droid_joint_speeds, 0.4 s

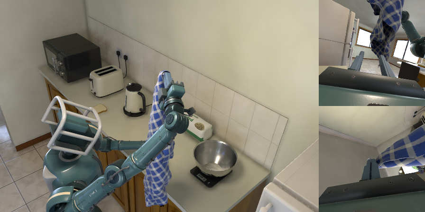R joints 133 4 -38 11 141 -78 71, 448 -42 814, -8 96 27, -37 23 -90, 2. L joints 11 38 -11 102 144 -61 -84, 437 149 189, 16 -94 31, -99 -17 1, 45. Torso joints 433. Camera 351 -957 1321, 6 82 -57, 100 -6 2

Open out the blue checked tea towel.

[0.00, 0.00, 0.00, 0.00, 0.00, 0.00, 0.00, 1.00, 0.00, 0.00, 0.00, 0.00, 0.00, 0.00, 0.00, 0.59, 0.000]
